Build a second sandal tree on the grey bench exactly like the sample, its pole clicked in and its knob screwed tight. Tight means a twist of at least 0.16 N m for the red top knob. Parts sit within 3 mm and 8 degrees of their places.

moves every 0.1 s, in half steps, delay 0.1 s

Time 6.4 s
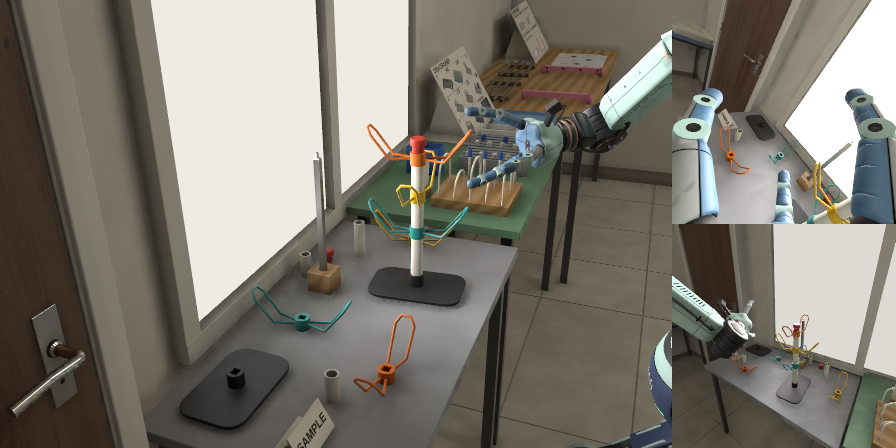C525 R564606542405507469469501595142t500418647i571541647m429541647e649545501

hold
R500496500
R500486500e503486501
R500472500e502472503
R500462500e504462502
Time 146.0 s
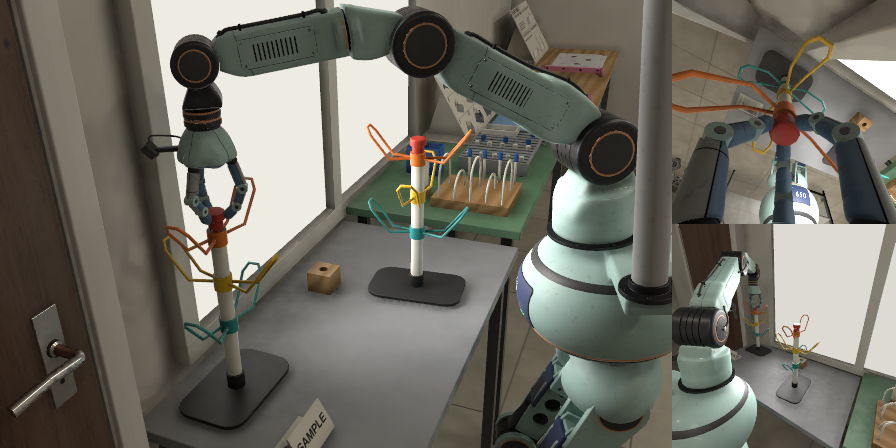C525 R444616511500600500552500585028t500478645i520511646m480511646e530551523

R500500500500584500500t500512495
R500498500500540500500i482491491
hold
hold
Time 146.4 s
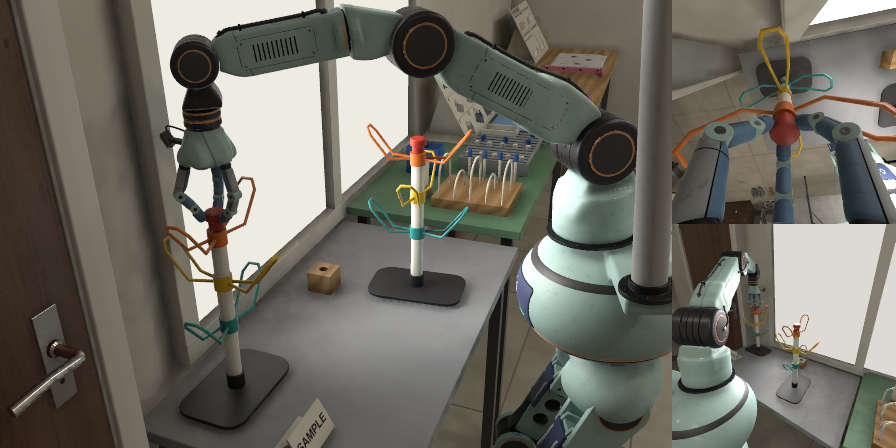C525 R444616511500600500591500542028t500479645i520511646m480511646e530551523

Rt500508497i487494494m514493494
Rt500503499i495498498m505498498
Rt500499500i501500500m499501500
Rt500497500i502501500m497501500
Rt500495500i504502500m496502500
Rt500493500i505503500m495503500
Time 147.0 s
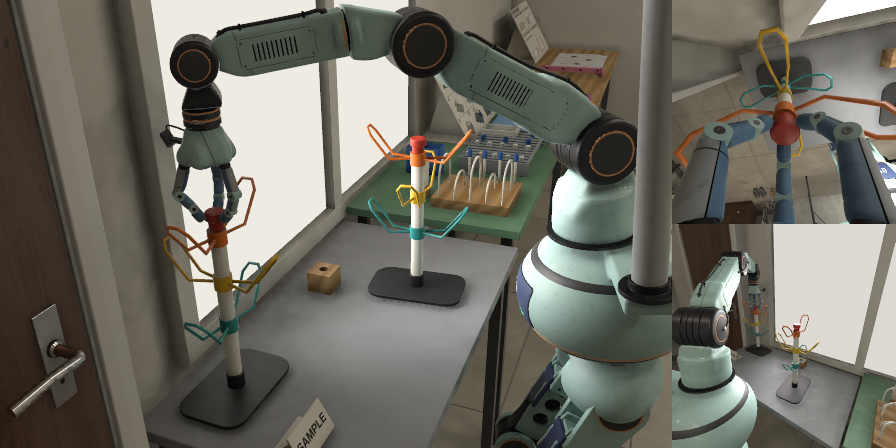C525 R444616511500600500591500542033t500477646i522513646m478512646e530551523

hold
Rt500497500
R500502500500492500500t500498501
R500502500500454500500t500499501
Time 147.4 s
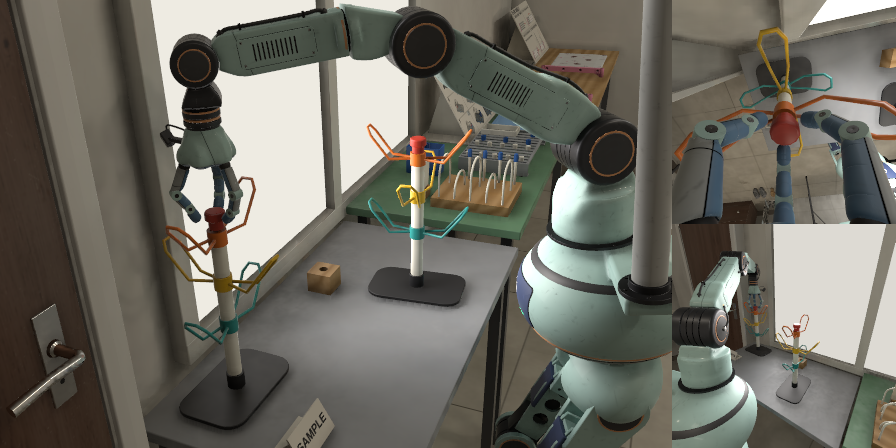C525 R444616511500600500591500542044t500470646i526515646m474515646e530551523

R500500500500414500500
R500500500500396500500
R500500500500394500500
R500500500500392500500
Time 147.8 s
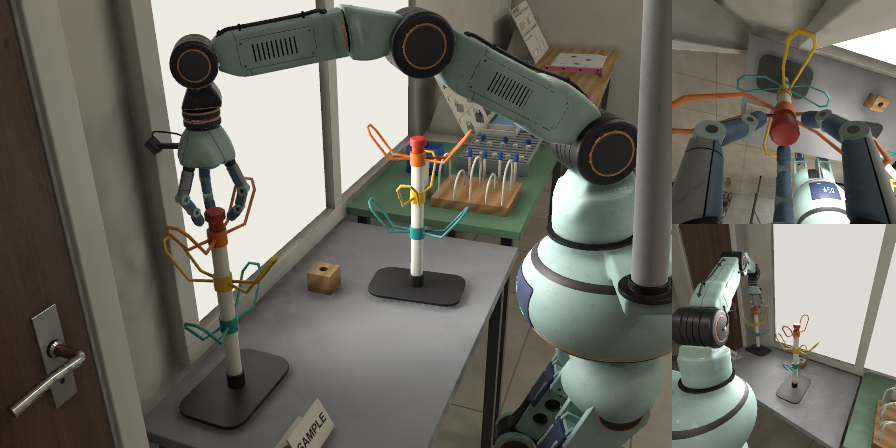C525 R444616511500600500557500582045t500469647i527515646m473515646e530551523

R500500500500392500500
R500500500501394502500
R500500500501392502500
R500498500500394500500
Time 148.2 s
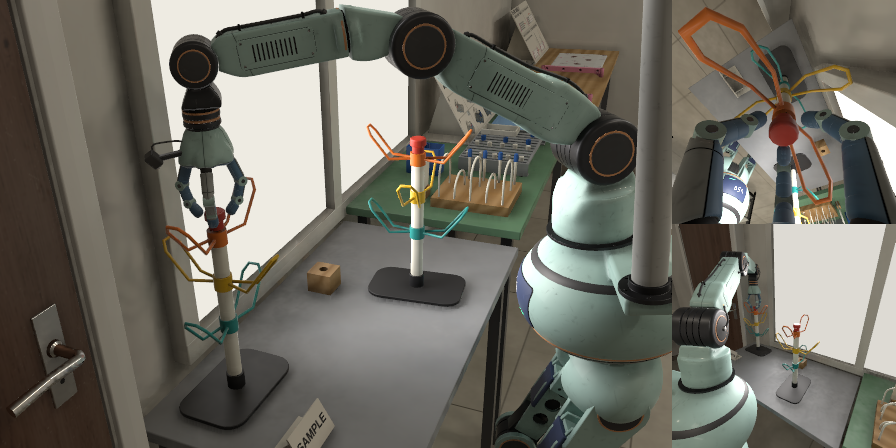C525 R444616511500600500479500598045t500469647i527515646m473515646e530551523

R500500500500392500500
R498500501500392500500
R500500500500392500500
R500500500500392500500
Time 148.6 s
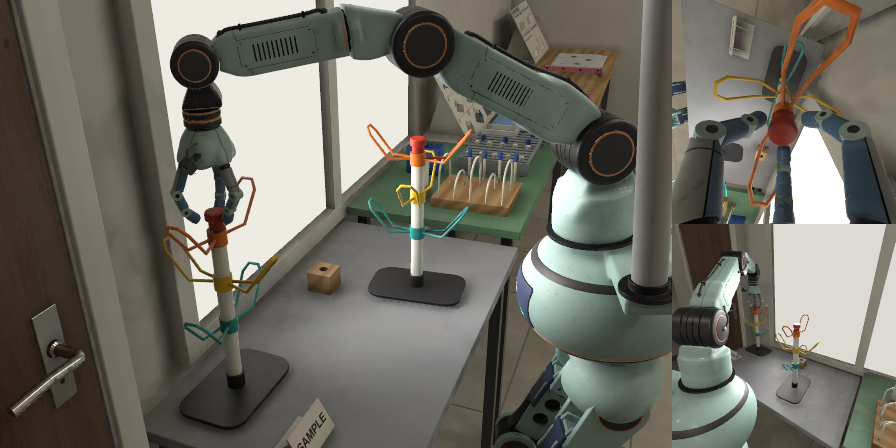C525 R444616511500600500414500552045t500469647i527515646m473515646e530551523

R500500500500394500500
R500500500503392501500
R500500500501392502500
R500500500500394500500
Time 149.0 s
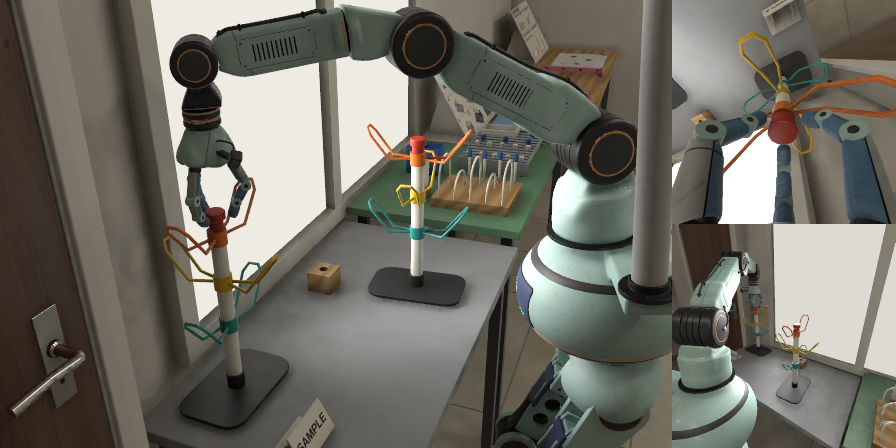C525 R444616511500600500404500473045t500469647i527515646m473515646e530551523

R501500502500394500500
R500500500502392499500
R500500500502392499500
R500500500500394500500
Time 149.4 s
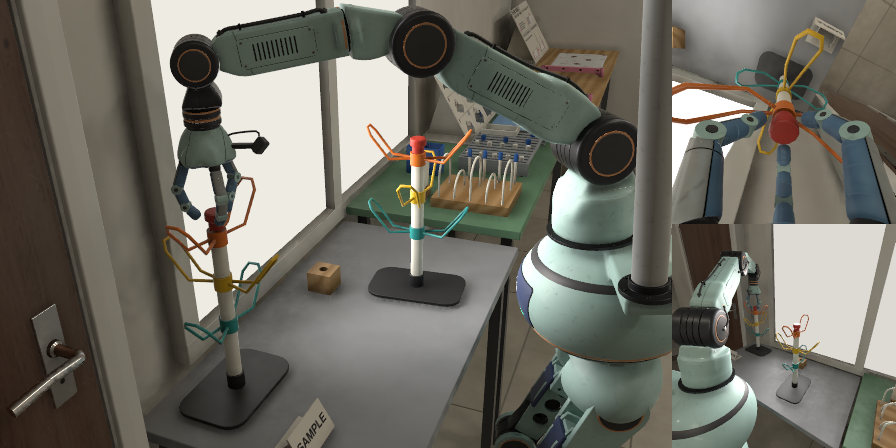C525 R444616511500600500454500411045t500469647i527515646m473515646e530551523

R500500500500394500500
R500500500501392502500
R500500500501392502500
R500500500500394500500
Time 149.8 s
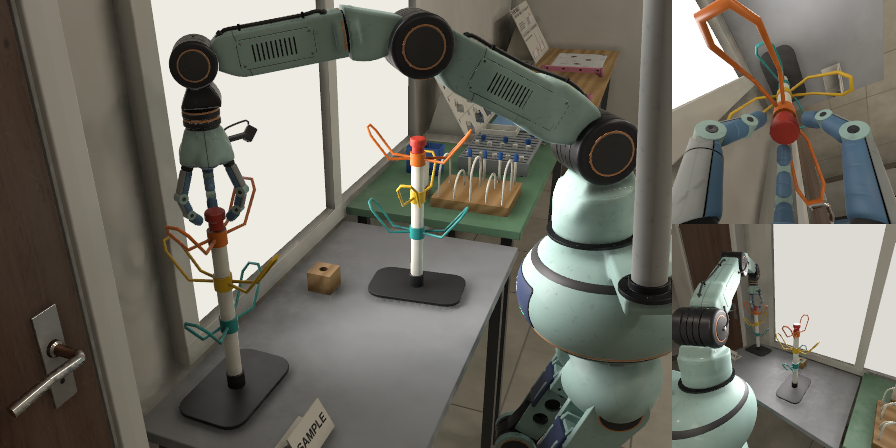C525 R444616511500600500533500406045t500469647i527515646m473515646e530551523

R500500500500392500500
R500500500500394500500
R500500500500400500500
R500500500500438500500
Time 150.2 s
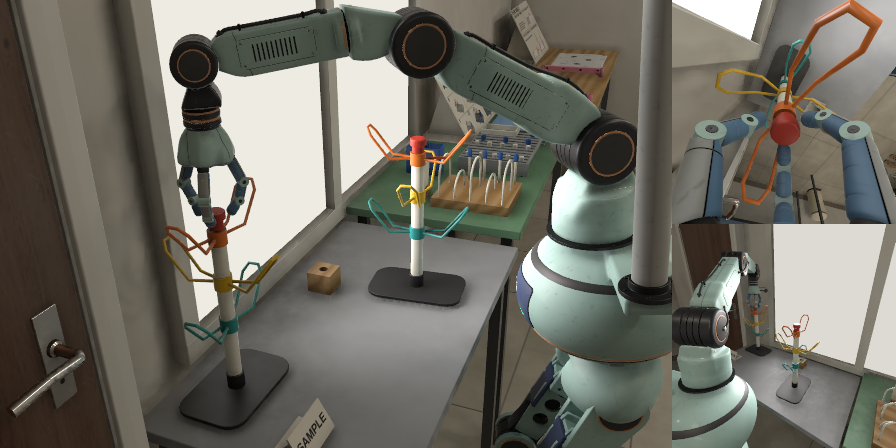C525 R444616511500600500591500458045t500469647i527515646m473515646e530551523

R500500500500480500500
hold
Rt500505500i497498500m504498500
hold
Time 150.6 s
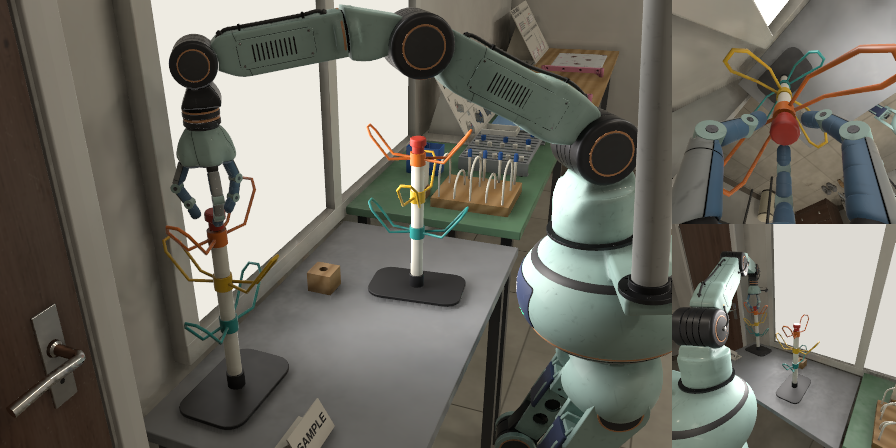C525 R444616511500600500599500485045t500469647i527515646m473515646e530552523

Rt500505500i497498500m504498500
Rt500504500i497498500m504498500
Ri497498500
Rt500501500i499500500m501500500
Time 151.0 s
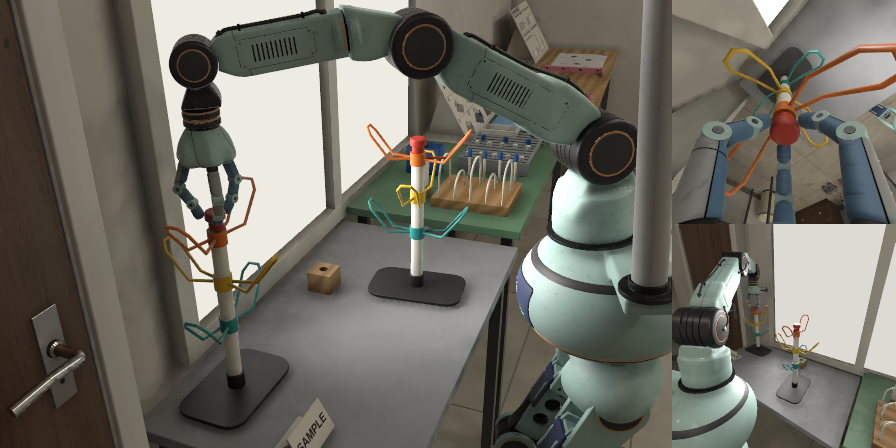C525 R444616511500600500599500485035t500475647i523513646m478513646e530552523

Rt500506498i493496498m508496497
Rt500511495i487492494m514492493
R500500500500506500500t500509496i489494495m511494495
R500500500500544500500m511494495
R500500500500586500500
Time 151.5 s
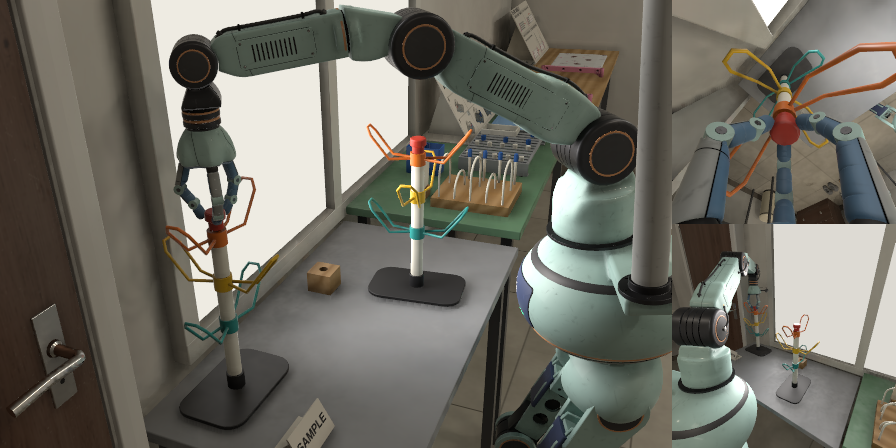C525 R444616511500600500598500483029t500479646i521512646m480512646e530552523

R500500500500604500500t500508497i488494495m511492495
R500500500500606500500t500510496i486493494m513491494
R500500500500606500500t500511495i484492492m514490492
R500500500500606500500m514491493
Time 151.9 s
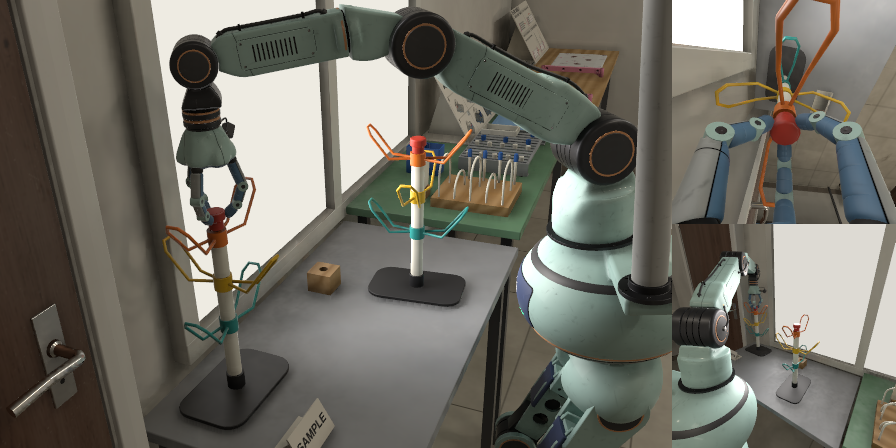C525 R444616511500600500563500422029t500479646i521511646m481511646e530551523

R500500500500608500500i485493493
R499498498500608500500
R499498498500608500500
R499500498498608501500
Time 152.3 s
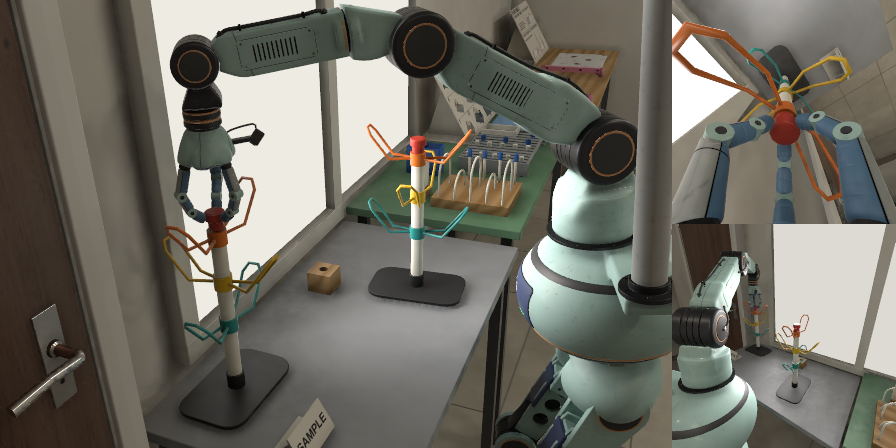C525 R444616511500600501487500401029t500478646i521511645m481511646e530551523

R499500498498610501500t500512495i483494493
R499500498497606499500
R499500498499606498500
R499500498500608500500
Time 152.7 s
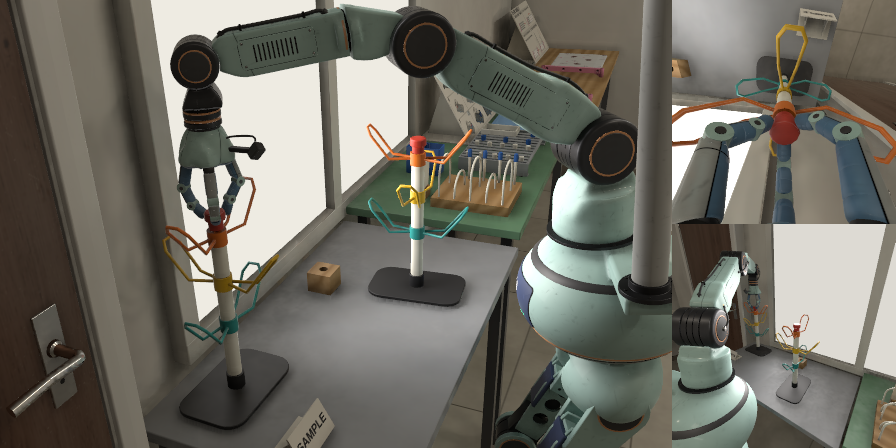C525 R444616511500600500419500441028t500478646i520511645m481511646e530551523

R499500498500608500500
R499500498498606501500t500512495i485494493m513492493
R497500499498608501500t500511496i486494494
R497500499500608500500
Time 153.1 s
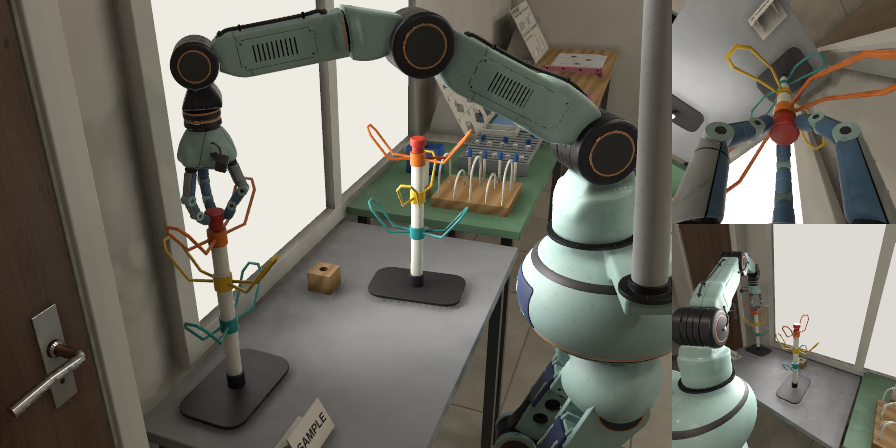C525 R444616511500600500402500519029t500478646i520511646m481510646e530551523

R497500499500608500500
R497500499500608500500i487495494m513493494
R497500499498608501500t500510496i488495495
R497500499498608501500i489495495m512494495
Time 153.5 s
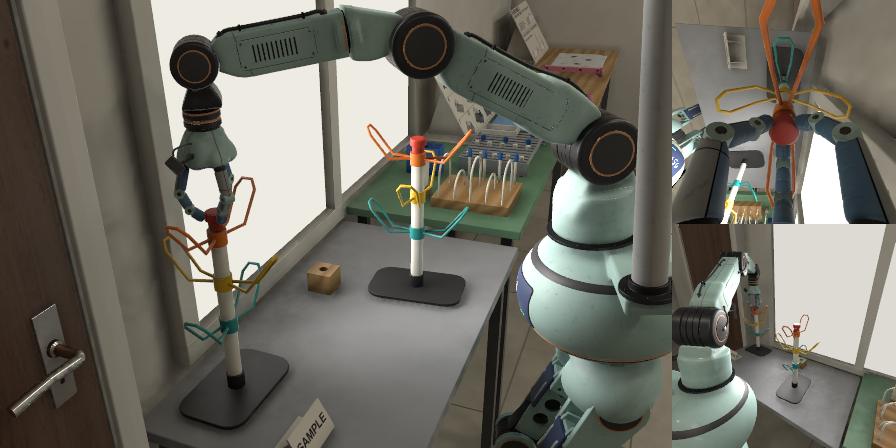C525 R444616511501600500446500584029t500478646i520511646m480510646e530552523

R498500501500606500500t500509496
R498500501500608500500i490495495m511494495
R497500499500608500500t500508497
R498500501500608500500
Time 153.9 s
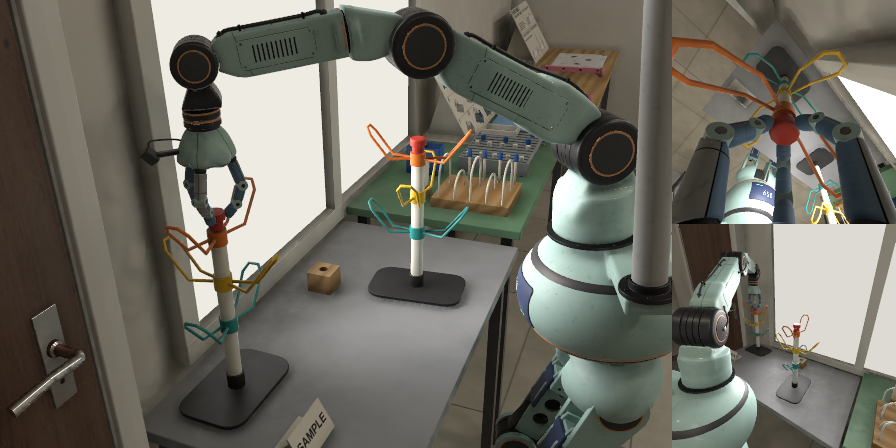C525 R444616511500600500525500597029t500478646i520512646m480511646e530551523

R498500501500606500500
R498500501500598500500t500509496i488494495m512493494
R498500501500562500500
R498500501500524500500
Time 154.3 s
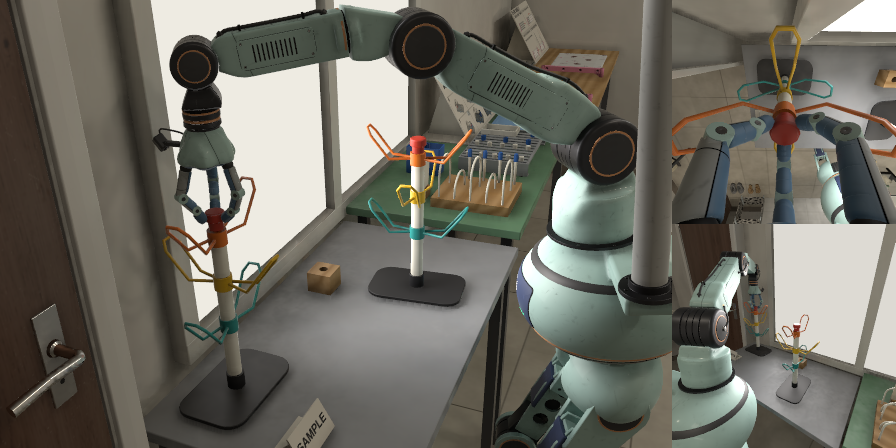C525 R444616511500600500586500551029t500478646i520512646m480511646e530552523

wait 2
Rt500507497i490495496m510494496
Rt500502499i497498499m503498499
Rt500499500i501501500m499501500
R500500500t500497500i503502500m497501500
Rt500495500i504502500m496502500
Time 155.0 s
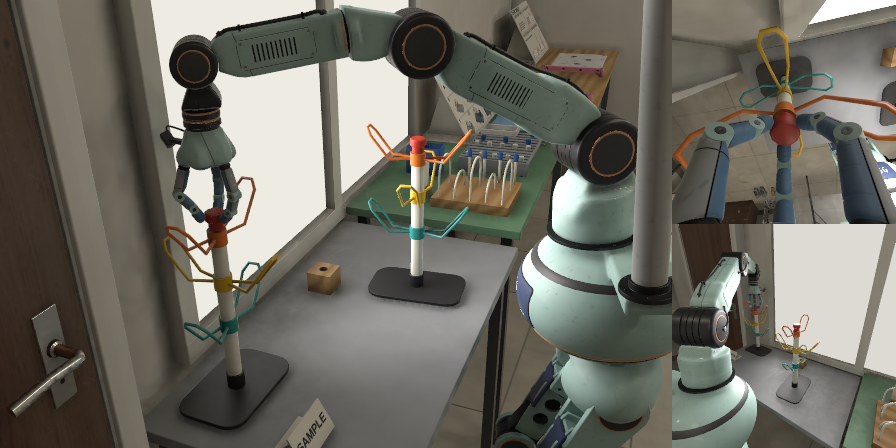C525 R444616511500600500591500542032t500477646i521513646m479512646e530552523

R500500500t500493500i506503500m495503500
Ri504502500
hold
R500500500500492500500t500498501i501500501
